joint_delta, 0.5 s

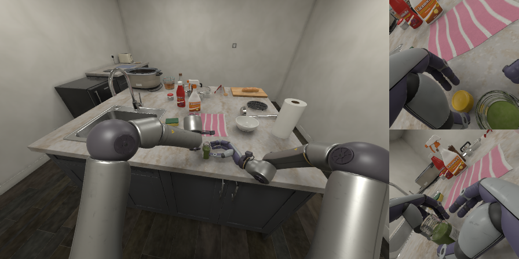R joints 9 36 111 112 51 -78, 545 -54 64, 12 98 -17, 99 -12 -1, 60, tips 17 14 137, 26 90 138, 5 92 138, -16 93 134. L joints -27 39 101 -73 38 88, 606 43 34, 0 0 -100, -99 -13 0, 51, tips 17 -18 137, 26 -86 138, 6 -85 137, -11 -31 88. Camera 57 6 549, 80 6 -59, 7 -100 0

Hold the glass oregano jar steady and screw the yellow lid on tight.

R476523503545500463506t500496500i500502500m500500500r500500500 L510508517462487539501t499500500i500500500m500500500r500500500
